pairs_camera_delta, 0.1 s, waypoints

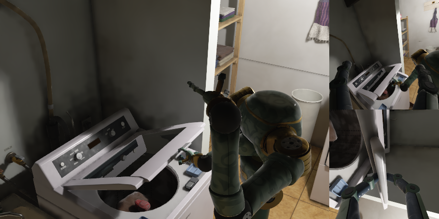R 66 188 1511, -56 -15 82, -23 -92 -32, 4, tips 0 -10 96, 0 4 95. L 111 -55 878, -9 -42 90, 96 20 18, 83, tips 0 50 96, 0 -49 97. Camera 2108, 0 -88 -48

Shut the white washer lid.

R: position x=+25 y=+87 z=+29 rotation rx=-2.2 ry=-1.7 rz=-3.3 grip=-4 thumb thumb_x=+0 thumb_y=+26 thumb_z=-17 index index_x=+0 index_y=-30 index_z=-29 | L: position x=+0 y=+0 z=+0
